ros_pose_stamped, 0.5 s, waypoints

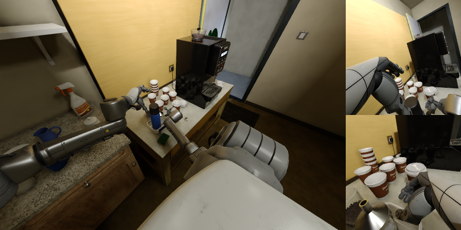R 639 -592 88, 66 13 -74, 20 -98 1, 25, tips 15 30 134, 25 71 135, 6 71 136, -11 72 131. L 566 -368 399, 4 -61 -79, -59 63 -51, 104, tips 9 10 133, 25 -112 135, 6 -113 135, -11 -113 131. Camera 110 -65 793, 47 -54 -69, -75 -66 0
right_pose: {position: {x: 0.6387, y: -0.5918, z: 0.0878}, orientation: {x: -0.929, y: -0.096, z: -0.357, w: 0.033}}
right_gripper: {position: 0.0248}
right_thumb: {thumb_x: 0.0152, thumb_y: 0.0302, thumb_z: 0.1341}
right_index: {index_x: 0.0250, index_y: 0.0712, index_z: 0.1352}
right_middle: {middle_x: 0.0064, middle_y: 0.0712, middle_z: 0.1356}
right_ring: {ring_x: -0.0112, ring_y: 0.0718, ring_z: 0.1313}
left_pose: {position: {x: 0.5658, y: -0.3683, z: 0.3986}, orientation: {x: 0.299, y: -0.898, z: 0.311, w: 0.084}}
left_gripper: {position: 0.1037}
left_thumb: {thumb_x: 0.0088, thumb_y: 0.0100, thumb_z: 0.1331}
left_index: {index_x: 0.0249, index_y: -0.1124, index_z: 0.1349}
left_middle: {middle_x: 0.0065, middle_y: -0.1127, middle_z: 0.1353}
left_ring: {ring_x: -0.0113, ring_y: -0.1133, ring_z: 0.1313}

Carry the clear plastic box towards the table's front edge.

right_pose: {position: {x: 0.6382, y: -0.5918, z: 0.0877}, orientation: {x: -0.929, y: -0.098, z: -0.354, w: 0.036}}
right_gripper: {position: 0.0246}
right_thumb: {thumb_x: 0.0150, thumb_y: 0.0297, thumb_z: 0.1342}
right_index: {index_x: 0.0250, index_y: 0.0706, index_z: 0.1357}
right_middle: {middle_x: 0.0065, middle_y: 0.0715, middle_z: 0.1356}
right_ring: {ring_x: -0.0113, ring_y: 0.0712, ring_z: 0.1313}
left_pose: {position: {x: 0.5694, y: -0.3641, z: 0.3563}, orientation: {x: 0.511, y: -0.777, z: 0.257, w: 0.263}}
left_thumb: {thumb_x: 0.0088, thumb_y: 0.0099, thumb_z: 0.1331}
left_middle: {middle_x: 0.0065, middle_y: -0.1126, middle_z: 0.1353}
left_ring: {ring_x: -0.0114, ring_y: -0.1133, ring_z: 0.1313}
